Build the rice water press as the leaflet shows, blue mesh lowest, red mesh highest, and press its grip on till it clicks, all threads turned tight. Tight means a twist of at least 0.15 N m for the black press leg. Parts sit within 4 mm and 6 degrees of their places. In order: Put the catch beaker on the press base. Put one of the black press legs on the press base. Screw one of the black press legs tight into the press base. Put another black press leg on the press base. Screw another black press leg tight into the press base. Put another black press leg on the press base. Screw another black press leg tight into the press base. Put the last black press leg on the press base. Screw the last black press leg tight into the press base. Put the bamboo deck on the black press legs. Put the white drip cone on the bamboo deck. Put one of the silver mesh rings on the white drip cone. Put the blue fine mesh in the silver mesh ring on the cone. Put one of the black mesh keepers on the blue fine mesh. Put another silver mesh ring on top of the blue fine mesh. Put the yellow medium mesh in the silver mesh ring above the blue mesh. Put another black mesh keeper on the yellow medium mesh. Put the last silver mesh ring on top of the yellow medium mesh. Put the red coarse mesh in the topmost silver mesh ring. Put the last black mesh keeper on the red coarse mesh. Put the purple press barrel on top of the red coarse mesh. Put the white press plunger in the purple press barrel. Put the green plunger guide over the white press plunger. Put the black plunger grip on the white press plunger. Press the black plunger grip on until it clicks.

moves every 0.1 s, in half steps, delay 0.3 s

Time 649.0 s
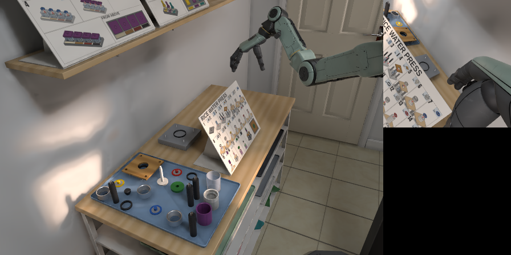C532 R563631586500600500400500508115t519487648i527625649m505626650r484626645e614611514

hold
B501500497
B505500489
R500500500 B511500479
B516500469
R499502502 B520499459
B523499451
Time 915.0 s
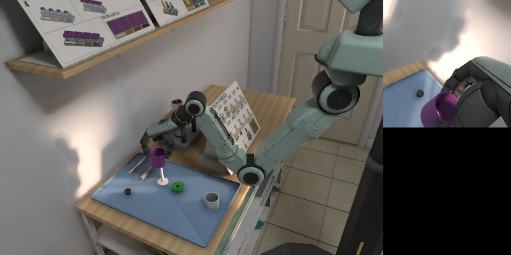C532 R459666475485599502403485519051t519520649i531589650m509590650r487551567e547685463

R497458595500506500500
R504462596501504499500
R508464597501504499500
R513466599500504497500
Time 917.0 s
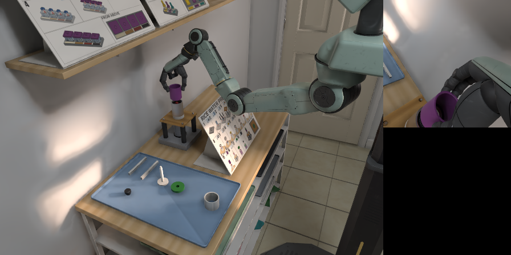C532 R473644570500600499400500506051t520520649i531590650m509590650r487551567e546644524

hold
R501510499
R503520497
R504522499
R501518501
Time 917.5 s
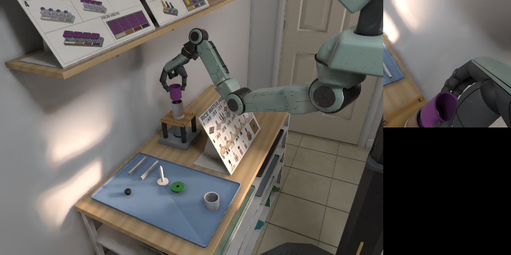C532 R473644570500600500400500506051t520520649i531590650m509590650r487551567e546643525

R500512503
R501508504
R501506504
hold
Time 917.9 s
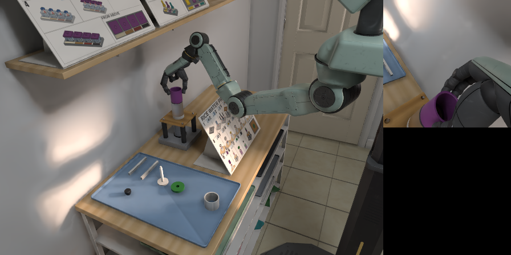C532 R474648570500600500400500506051t520520649i531590650m509590650r487551567e547647523

R500500500
Rt500513498
Rt500510499i500495500m500495499
Rt500503500i500498500m500498500
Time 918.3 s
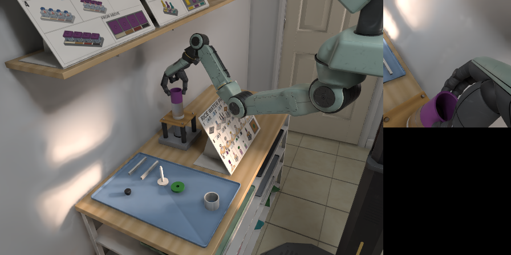C532 R474649571500600500400500506051t520520649i531590650m509590650r487551567e547647524

R500498500t500499500i500501500m500501500
R500496500
R500496500i500501500m500501500
R500492500t500499500i500501500m500501500
R500486500t500497500i500503500m500503500
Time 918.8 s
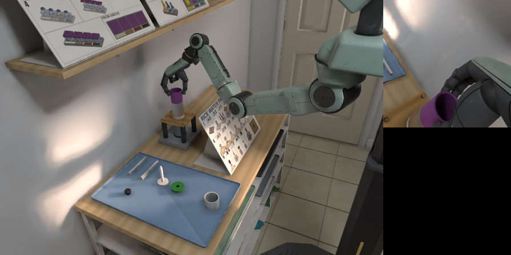C532 R474649571500600500400500506053t520519649i531590650m509591651r487551567e547647524

R501472499501500504500t500493500i500507500m500507500r500499504
R501462499502500510500t500495500i500507500r500497507
R503464500502500513500t500498500r500497508
R503472500500500514500r500499507
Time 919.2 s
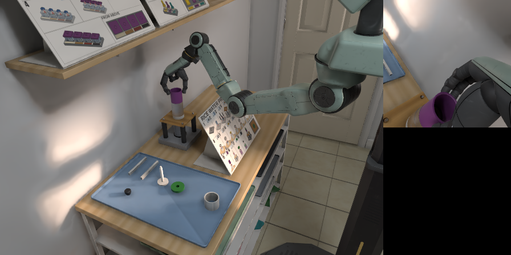C532 R474647571500600500400500506056t520517649i531592650m509593650r487551567e547646524

R503486500m500501499r500500505
R500496500r500500504
hold
hold
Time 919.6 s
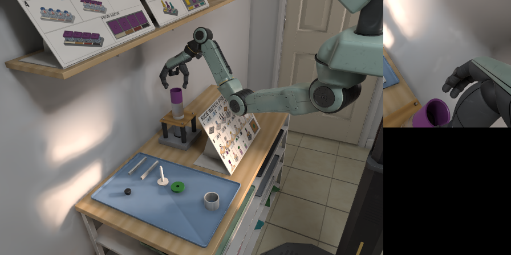C532 R474640571491600501401491506067t520513649i531599650m509599650r487548576e548645525

R500496475500500503500t500502500i500498500m499498500
R498494445501502504500t500506500i500495500m499495500
R493508421501504504500t500509500i500491500m500492500
R487524410499504504500t500511500i500490500m500490500
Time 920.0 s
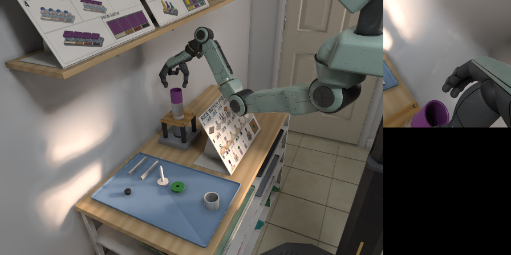C532 R474639571490599501401490506067t520513649i531599650m509600650r487548580e548645526

R485540410499504504500t500509500i500495500m500490500
R483548414500504503500t499503500i500495500m500495500
R482554415499504501500t499502500i500496500m500496500
R481554417499504501500t500502500m500499500
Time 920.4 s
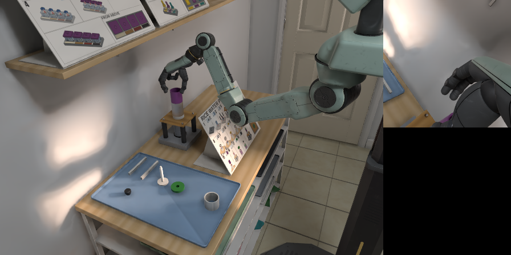C532 R473641555486599501401486509051t520521649i531591650m508592650r487548580e547656517

R480556417t501514497i499493498m500493498r500501497
R479558418500502500500t500502500i500499500m500499500r500501500
R479558418500502500500i500501500r500500501
R479558418499502499500m500503501
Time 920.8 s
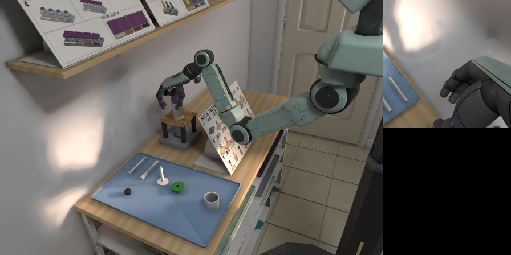C532 R469652536484599502402484512040t519526649i531585650m508585650r487548580e548669503

R480554417t500497500
R480552417500502500500
R482552415
R482550415499500499500
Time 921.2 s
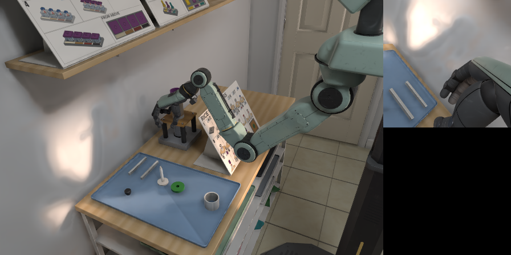C532 R464665518484599502402484514036t519529649i531584650m508584649r487549580e550680488

R483550417
R486548422500498497500
R492544442
R495534465
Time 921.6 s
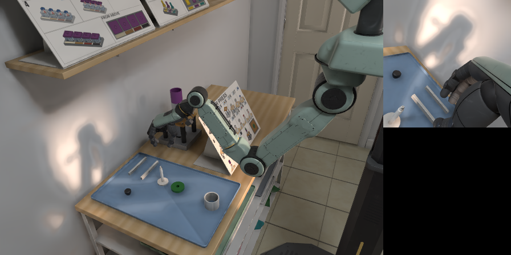C532 R460677499485599502402485515038t519528648i531584650m508585649r487548580e554687475

R498520484
hold
hold
hold
